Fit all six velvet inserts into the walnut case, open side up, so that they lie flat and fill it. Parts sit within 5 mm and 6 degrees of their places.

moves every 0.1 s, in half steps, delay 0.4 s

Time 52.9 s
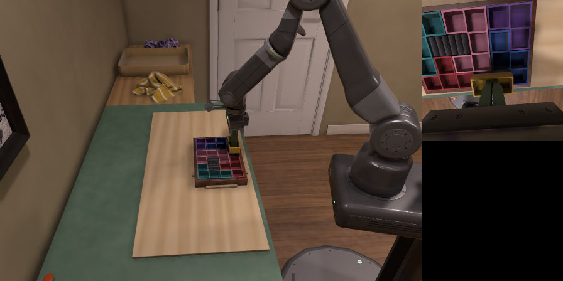C535 R519669491500600500493500600002e556532460

R502522499
R502510499
R502504499501500502518
hold
hold
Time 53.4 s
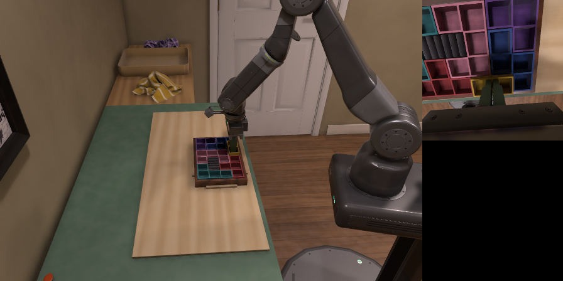C535 R518676491500600500493500600002e552536461

hold
hold
hold
R502484499
R502464499
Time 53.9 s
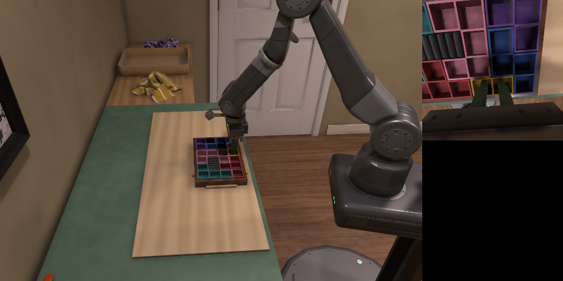C535 R518677491499600500493500600020e551537462

R501428497
R501396497
R500386494
R498400488499500498540
R496434482499500498540
R493466479500500500540
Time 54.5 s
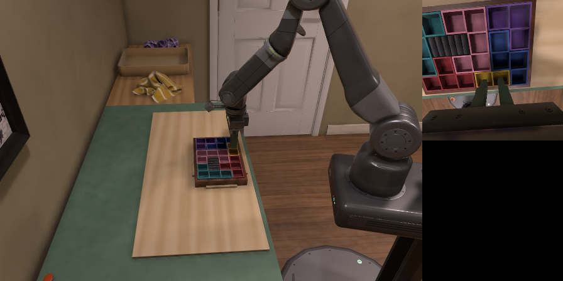C535 R518666491499600500493500600020e557532460

R493488479500500500540
R495496478500500500540
R496500482500500500537
R498500486
hold
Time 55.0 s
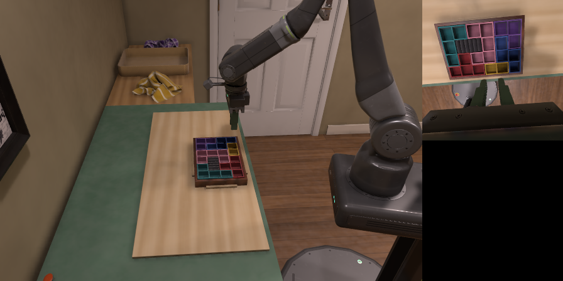C535 R517647487500600500493500600032e571522453

R501498496
hold
hold
hold
hold
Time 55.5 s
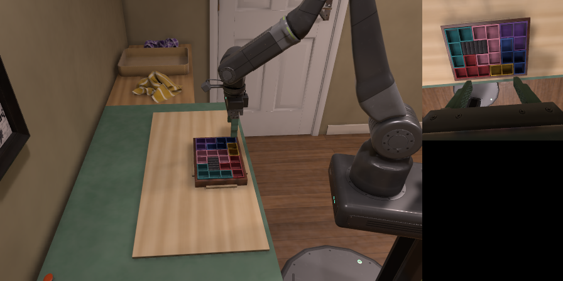C535 R516647484500600500493500600080e571521451

hold
hold
hold
hold
hold
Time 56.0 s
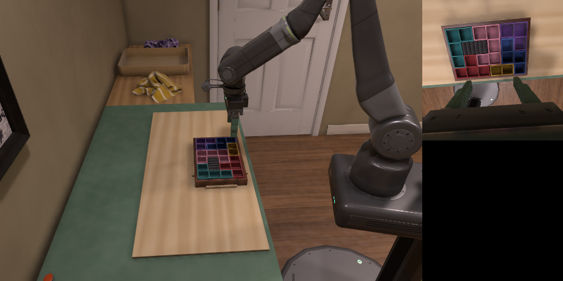C535 R516647484500600500493500600080e571521451

hold
hold
hold
hold
hold
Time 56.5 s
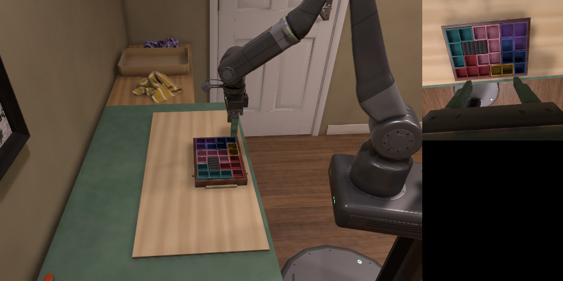C535 R516647484500600500493500600080e571521451

done
